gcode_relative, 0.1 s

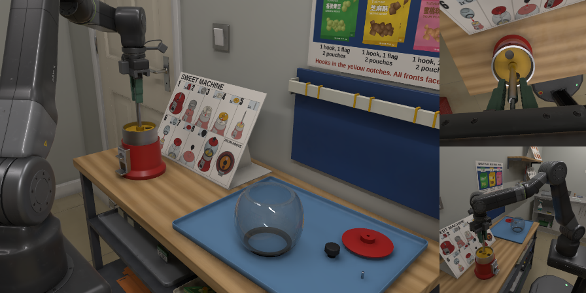R 528 362 242, -1 0 -100, -18 -98 0, 22. Base. Camera -74 -699 560, 61 70 -37, 75 -66 0

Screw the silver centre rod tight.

G91 G1 X-0.3 Y-0.5 Z-0.1 A0.1 B-0.1 C0.1 S0.2
